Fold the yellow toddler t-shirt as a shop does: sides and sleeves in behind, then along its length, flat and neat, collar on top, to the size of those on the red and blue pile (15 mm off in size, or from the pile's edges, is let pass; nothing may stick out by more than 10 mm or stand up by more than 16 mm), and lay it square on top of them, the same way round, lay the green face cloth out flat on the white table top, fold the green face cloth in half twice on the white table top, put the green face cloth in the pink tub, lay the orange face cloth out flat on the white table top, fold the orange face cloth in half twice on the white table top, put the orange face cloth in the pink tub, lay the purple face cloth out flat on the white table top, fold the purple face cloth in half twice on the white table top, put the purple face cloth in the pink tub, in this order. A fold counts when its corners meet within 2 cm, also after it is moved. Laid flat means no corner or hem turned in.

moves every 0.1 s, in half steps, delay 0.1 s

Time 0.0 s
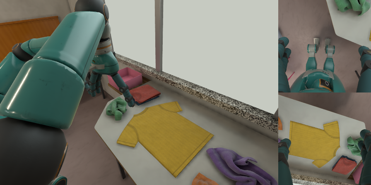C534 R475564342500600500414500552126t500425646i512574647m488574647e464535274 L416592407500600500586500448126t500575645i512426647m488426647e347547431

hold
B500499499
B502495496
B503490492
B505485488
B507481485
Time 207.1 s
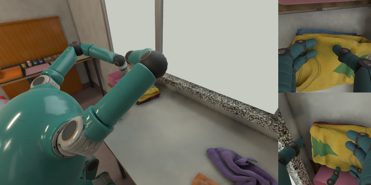C534 R508617443537590523423544453080t500451646i512548647m488548647e509547360 L480633469529594518580466549029t500524646i512477646m488478646e395560480

Lm500499501
hold
Li500500501
Lm500499500
hold
L502502498
L503502495i500500499
L505502493
L506502491
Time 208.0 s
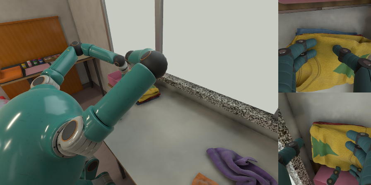C534 R508617443537590523423544453080t500451646i512548647m488548647e509547360 L481633469529594518580466549029t500524646i512477647m488477647e395560480

L506502489i500499500m500498500
L506500491
L505500493
L504500493
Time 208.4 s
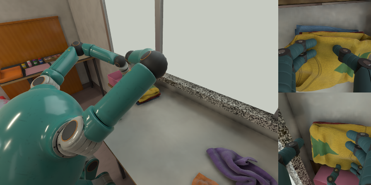C534 R508617443537590523423544453080t500451646i512548647m488548647e509547360 L482634467529594518580466549030t500524646i512477646m488477646e397560479

hold
Lm500500501
hold
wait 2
L500506500
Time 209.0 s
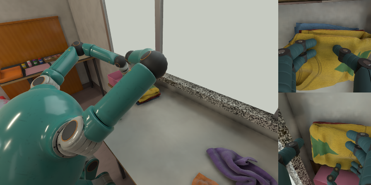C534 R508617443537590523423544453080t500451646i512548647m488548647e509547360 L482634466529594518580466549030t500524646i512477646m488477647e397560479

L500512500e502498498
L500516500
L502514498m500500499
L500510500
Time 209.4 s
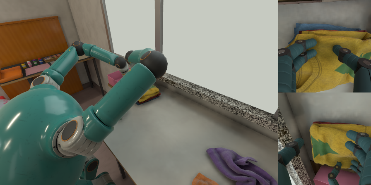C534 R508617443537590523423544453080t500451646i512548647m488548647e509547360 L482636466529594518580466549030t500524646i512477646m488477647e398560478

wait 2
Li500499501
Lm500498501
hold
L500504500
L502508500m500498501
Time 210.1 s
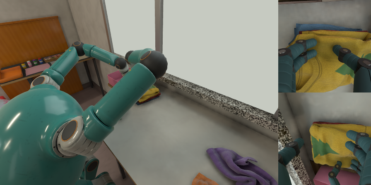C534 R508617443537590523423544453080t500451646i512548647m488548647e509547360 L482636466529594518580466549029t500524646i512478647m488478646e398561479

L502510500
L500510500
Li500498501
hold
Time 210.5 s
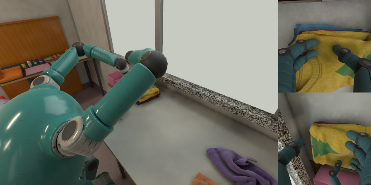C534 R508617443537590523423544453080t500451646i512548647m488548647e509547360 L482637466529594518580466549029t500524646i512478647m488478646e398561479

Lm500497502
hold
L500504500m500496502
L500498500i500497500m500496501
L500490500
L500484500
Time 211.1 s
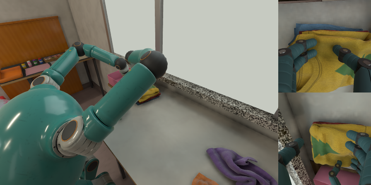C534 R508617443537590523423544453080t500451646i512548647m488548647e509547360 L482637465529594518580466549029t500524646i512477647m488477647e398561479

L500480500
L500476500
L500472500i500501500
L502470502m500501499
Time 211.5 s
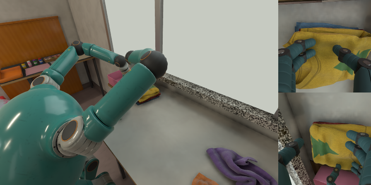C534 R508617443537590523423544453080t500451646i512548647m488548647e509547360 L482632465529594518580466549032t500524646i512475647m488475648e397559478

L501472504m500502499
L501472506i500501500
L502472509
L502476511m500501500
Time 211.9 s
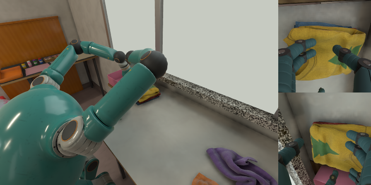C534 R508617443537590523423544453080t500451646i512548647m488548647e509547360 L483626466529594518580466549030t500524646i512477647m488476647e396557478

L502480511
L502482511
L502484509
L501490506
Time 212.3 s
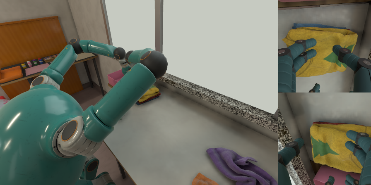C534 R508617443537590523423544453080t500451646i512548647m488548647e509547360 L483621469529594518580466549030t500524646i512477647m488477647e395556478

Le498494498
hold
hold
R498502500500500502500t500499500 L502502500500500502500
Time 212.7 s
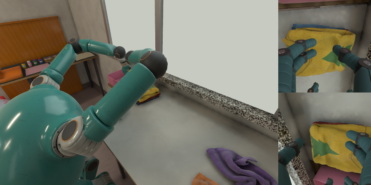C534 R508617443537590523423544453080t500451646i512548647m488548647e509547360 L483620469529594518580466549030t500524646i512477647m488477647e395555477

R496504501497500505500t500504500i500496500m500496500 L502504500497500504500
R494506501496500507500t500502500i500497500m500497500 L502506500497500505500
R492508500496500507500t500504500i500496500m500497500 L504506501497500505500
R494506501494500509500t500512499i500490500m500491500 L506506501497500505500
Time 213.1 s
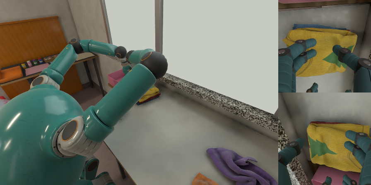C534 R507618443534592521422540452075t500453646i512546647m488546647e509548361 L483621469526595516581469550030t500524646i512477647m488477647e396556477

R492508500494500509500t500503500i500495500m500495500 L504506501495500505500
R491510502494500509500t500502500i500495500m500495500 L504508501495500507500
R489510502494500511500t500505500i500496500m500496500 L504508503496500509500
R490510500494500511500t500514498i500490499m500490499 L506508501496500509500
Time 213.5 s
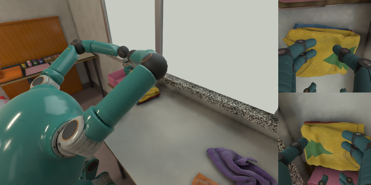C534 R505620443527595517419532451064t500459646i512540647m488540647e510550363 L484623470521597513582475551030t500524646i512477647m488477647e399557477

R492508500494500511500t500505500i500495500m500495500 L506508501495500507500
R491510502494500511500i500499500m500499500 L505508503495500507500
R491510502494498511500t500505500i500495500m500495500 L504508503495500507500
R490510500494500511500t500503500i500497500m500497500 L504508501494500509500
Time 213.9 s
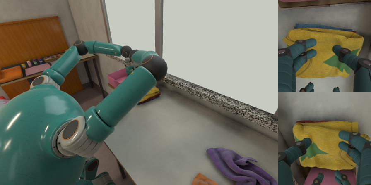C534 R502623443519597512417523449051t500466645i512534646m488534647e510552364 L485625470515598509584482552030t500524646i512477647m488477647e403559476

R490510500494500511500t500505499i500496499m500496499 L506506501496500507500
R492510500494500511500t500512497i500490498m500490498 L506506501496500507500
R492508500494500511500t500504500i500496500m500495500 L504506503496500507500
R494508501494500509500i500497501 L504506503496500507500
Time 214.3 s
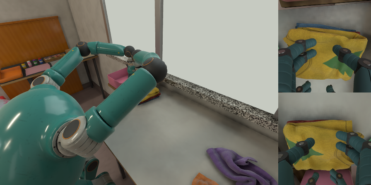C534 R500625443511599507415513448034t500475644i512526645m488527645e510555366 L486626470510599506585489552030t500524646i512477647m488477647e407560474

R494508501496500507500t500499501i500500501 L504506501497500505500
R494506501496500507500t500509498i500493499m500494499 L504506501497500505500
R494504501497500505500t500501500i500499500m500499500 L502506500497500504500
Rt500509497i500492498m500492498
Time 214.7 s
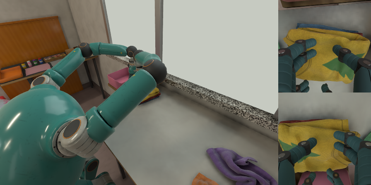C534 R499626443505600503415506448027t500479644i512523646m488524646e510558368 L487627471505600503585494552030t500524646i512477647m488477647e410562473

Rt500496502i500501501m500500501
R500500500i500501501 L500498500500500500500
hold
R502502500
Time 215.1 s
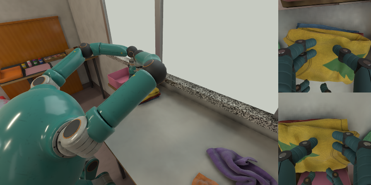C534 R498626443505600503415506448028t500477645i512522646m488523646e510558368 L487628471505600503585495552030t500524646i512477647m488477647e410562473

R505504503
R511506506 L498502500
R513506509 L496504497
R513512507e497502505 L496508499
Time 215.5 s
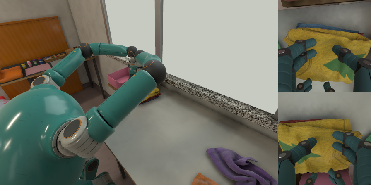C534 R500627444505600503415506448030t500476646i512523647m488523647e510559369 L486628470505600503585494552030t500524646i512477647m488477647e410562473

R507536504 L496534499
R502558502 L498558500
R500556500 L500556500
R500536500 L502536500
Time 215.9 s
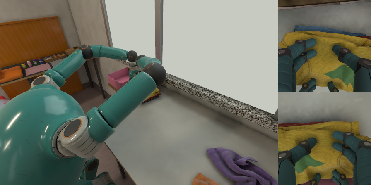C534 R501636445505600503415506448030t500476646i512523647m488523647e510562370 L486636470505600503585495552030t500524646i512477647m488477647e410565474

R500518500 L500518498
R500508500 L498506500
R502492500 L500492502e501488496
R502474500 L500474502t500501500
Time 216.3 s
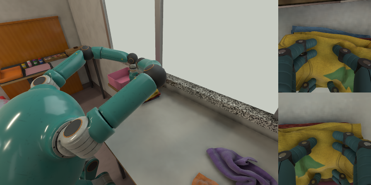C534 R501638445505600503415506448029t500477645i512523646m488522646e511564371 L486638470505600503585494552029t500524645i512478646m488478646e410567475

R500454498t500499500 L500454500
R502444500 L502444502m500499500
R515460507 L515460507
R528486514 L528486514
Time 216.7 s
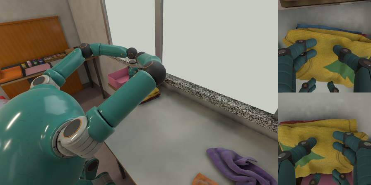C534 R502629445505600503415506448030t500476645i512523647m488523647e510560370 L486629470505600503585494552030t500524646i512477647m488477647e410563474

R535500517 L535500519
R533506517 L533506519
R520532510 L518532510
R507558504500500500500 L505558503
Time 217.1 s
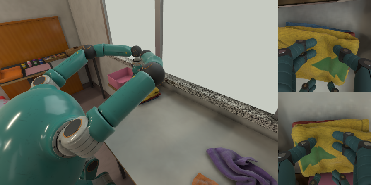C534 R509629449505600503415505448030t500476645i512523647m488523647e509562372 L493629474505600503585495552030t500525646i512477647m488477647e416565470

R500554500 L502554502
R500536500 L500536500
R500520498 L498518500
R500508498 L498508502
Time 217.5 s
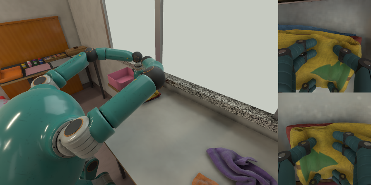C534 R509638449505600503415506448030t500476645i512523647m488522646e510567373 L493639474505600503585494552030t500524645i512478647m488477646e417570471

R502492500 L500492502
R502476500 L500474502
R500456498 L500454502
R498444498 L500442500m500500501
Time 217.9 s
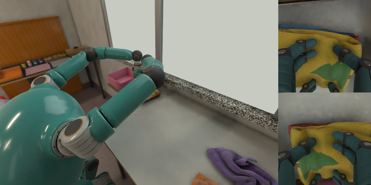C534 R509635449504600503415505448030t500476645i512523647m488523647e510566373 L493635474505600503585495552030t500524645i512477647m488477646e417569471

R498460500 L500460498
L500486500
R502500502
L500500500
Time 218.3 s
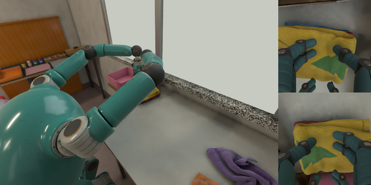C534 R509628449505600503415505448030t500476645i512523647m488523647e509563372 L493628474505600503585494552030t500524645i512477647m488477647e416565470

Lm500500499
hold
R504498503504500493500 L506498501503500495500
R507498507509500485500 L510498502509500485500
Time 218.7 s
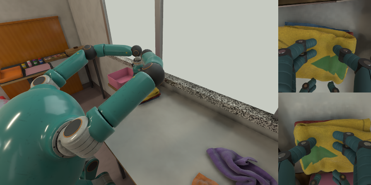C534 R509628449505600503415506448030t500476645i512523647m488523647e509563372 L493628474505600503585494552030t500524645i512477647m488477646e416565470

R508496510512500480500e496476489 L511496504512500480500
R510496510513500478500 L515496505513500478500e474482509
R512494511515500476500 L518496504515500476500
R514496513515500474500 L518494504515500474500
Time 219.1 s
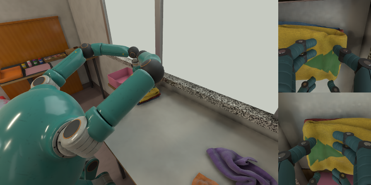C534 R511627451520597512417524449030t500476645i512523647m488523647e508559371 L497627476520597512583476551030t500524645i512477647m488477646e412563472

R514496513515500474500 L518496504515500474500
R512496513515500476500 L517496505515500474500
R510498510512500480500 L514496503513500478500
R509504508509502484500 L512502502509500484500
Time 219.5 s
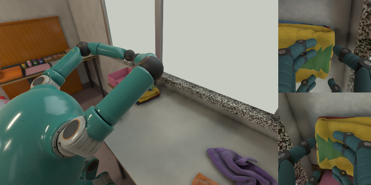C534 R515626454537590523423544453030t500476645i512523647m488523647e507555369 L501626477538590523576456547030t500524645i512477647m488477646e408560474

R505530505506500491500 L507530504504500491500
R502556500501500496500 L502558502
R500556500 L500556500500500500500
R500534500 L500536500
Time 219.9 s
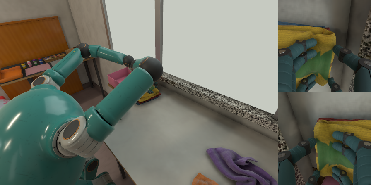C534 R516634455543587526426550455030t500476645i512523647m488523647e507557371 L502634477543587526574450545030t500524645i512477647m488477646e407563475

R500516500 L500516498
R500508500 L500506500m500499501
R500492500500500500500 L500490502
R500474500m500503501 L500472502
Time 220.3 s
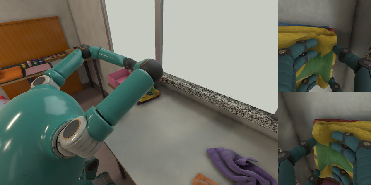C534 R516636455543587526426550455028t500476645i512522646m488521646e507559372 L502636477543587526574450545029t500524645i512479646m488478646e408565475

R500454498i500502501m500504501e494474491 L500452500i500498501m500498501e493474495
R502444500e492470488 L502444500500500498500e491470494
R513460507506500491500m500501500 L511460506506500491500i500499500
R524486515509500484500m500499500 L522486514509500485500m500500499
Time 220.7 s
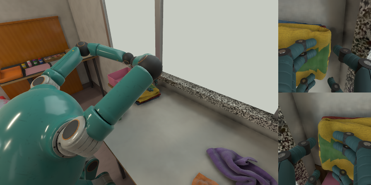C534 R516626455544586527427551455031t500476645i512523647m488524647e507554370 L503626477544586527573448545030t500524645i512477647m488477647e406560475

R527500518512500482500 L527500518512500482500
R527504516512500482500 L527504518512500482500
R516530509507500487500 L516528509507500487500
R505556503 L506554501
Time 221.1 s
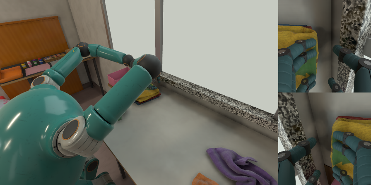C534 R522626459554577534434564460031t500476645i512523647m488523647e506553371 L509626481554577533566436540030t500524645i512477647m488477646e406561475

R500554500 L500556500
R500536498 L500536500
R498518498i500500499 L498518498m500500501
R498508500m500502500 L500506500i500499500m500499501
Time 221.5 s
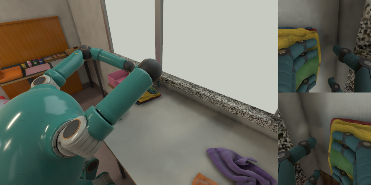C534 R522635459555576534435565460029t500476645i512522647m488521646e506558373 L509635481555576534565435540029t500524645i512478646m488478646e408566476

R500492500i500502500 L500490502e499486496
R502474500m500504501e493480496 L500472502i500498501
R500454498i500503501 L500452500i500497501m500497501
R500444500i500503501m500504501 L500444500m500498501
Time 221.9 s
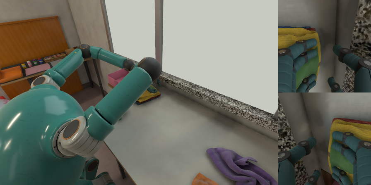C534 R522631459555576534435564460029t500476645i512522646m488522646e506557373 L509632481555577533565436540029t500524645i512478646m488478647e408564475

R500462500i500501500m500501500 L500462500i500499500m500499500
Rm500499500
Ri500499500 Li500501500m500501500
hold
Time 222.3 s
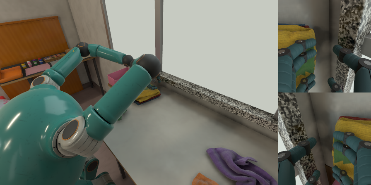C534 R522625459555576534435564460031t500476645i512523646m488524647e505553371 L509625481555577534565436540031t500524645i512476647m488476647e406561475

L498498502
R497500505 L484490507500500502500
R491500513 L471484515
R488500518 L460478518497500504500
R488500520 L453478519497500505500
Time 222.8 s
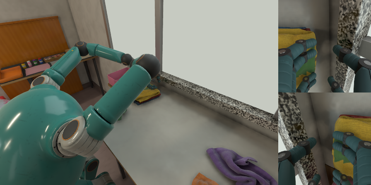C534 R521625460555576534435564460030t500476645i512523647m488523647e504554372 L506623482554577534566436540030t500524645i512477647m488477647e403560476

R487500522 L451476519497500505500
R487500522 L448476514497500505500
R486500522 L448480506497500505500e454482507
R487500522 L450486496496500507500
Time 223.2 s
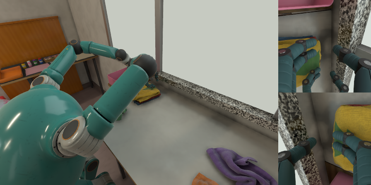C534 R518625465555576533435564460030t500476645i512523647m488523647e502555376 L495618486551580532568440542030t500524645i512477647m488477647e393557479

R490500518 L456492483496500507500
R491504515 L460498474497500505500
R495528507 L460500466497500505500
R500550502 L456500463496500507500
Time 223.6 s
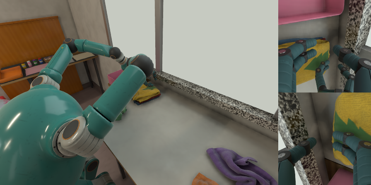C534 R516625469555576534435565460030t500476645i512523647m488523647e499557380 L485616482548583529571444543030t500524645i512477647m488477647e385555480

R502552500 L455500460496500507500e474486499
R500538500 L453500460495500507500e474486497
R500520500 L451500458495500505500
R500504500 L450500455497500505500
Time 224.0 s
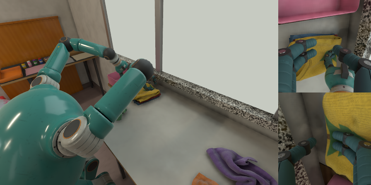C534 R516635469555576534435565460030t500476645i512522646m488523647e499562382 L475616474544586527573448545030t500524645i512477647m488477647e379552480

R500486500i500502500m500501500 L452500454496500507500e480508506
R500470500 L452500452496500507500e483506505
R500456500m500502500 L452502454497500505500
R498450498500500502500m500501500e496472491 L454500452497500505500
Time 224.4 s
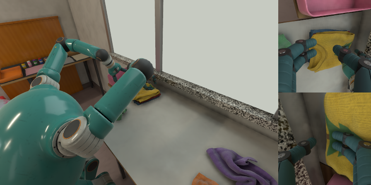C534 R516632469555576534435564460030t500476645i512522646m488522647e499561381 L464616463540588525575453546030t500524645i512477647m488477647e374553480

R493468493496500507500 L458500455497500505500e493508505
R488488487494500511500 L462500458497500504500e495508503
R481502484491500516500 L467502463497500504500
R478502479488500520500 L472500466497500504500
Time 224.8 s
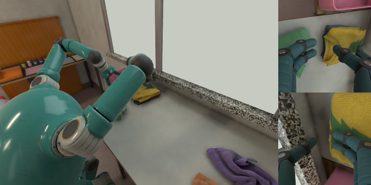C534 R514626468551580532432560458031t500476645i512523646m488523647e499557379 L455616453538590523576456547030t500524645i512477647m488477647e372553481

R476502477487500522500 L484500480
R476502479488500520500 L495500495500500502500
R479502482488500518500
R483506484491500515500
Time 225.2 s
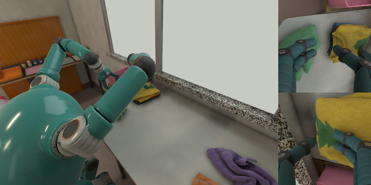C534 R509626463539589524424545454031t500476645i512523646m488523647e501557378 L451616449536591522577458547030t500524645i512477647m488477647e371552480

R491526492494500509500
R496546497
R500550500
R500536500
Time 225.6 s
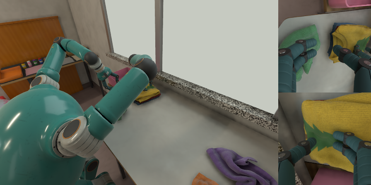C534 R506632461532593519421537452031t500476645i512523646m488523647e503560378 L451616449536591522577458547030t500524645i512477647m488477647e372552480

R500520500
R500506500i500500501
R502488500i500501501
R502472500
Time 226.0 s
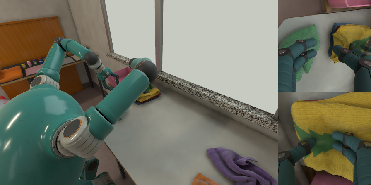C534 R506636461532593519421537452029t500476645i512522646m488522646e503562379 L451616449536591522577458547030t500524645i512477647m488477647e372552480

R502458500i500502501
R498454498500498500500
R496466491498492502500
R493484484496486501500
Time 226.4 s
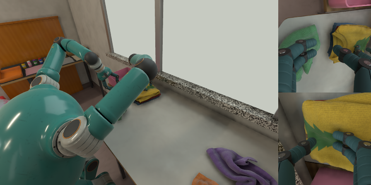C534 R506629460532593519421537451030t500476645i512523647m488523647e503559377 L451616449536591522577458547030t500524645i512477647m488477647e372552480

R491492476494480501500i500500499
R487492471491476502500e510484480
R488490469489472504500
R486490467487470504500
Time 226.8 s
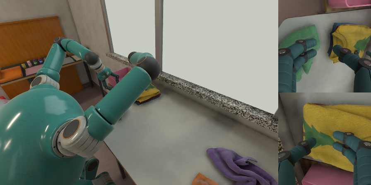C534 R504626456528594519428534439030t500476645i512523646m488523647e505556373 L451616449536591522577458547030t500524645i512477647m488477647e372552480

R485490464487470504500
R485490462487470504500
R485490464489470504500
R486490467489470504500
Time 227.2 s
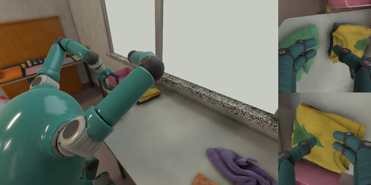C534 R501624448522596515444525421030t500476645i512523646m488523647e508554368 L451616449536591522577458547030t500524645i512477647m488477647e372552480

R486492469489472502500
R485494471489474502500
R489492473491478502500
R492494480493482503500
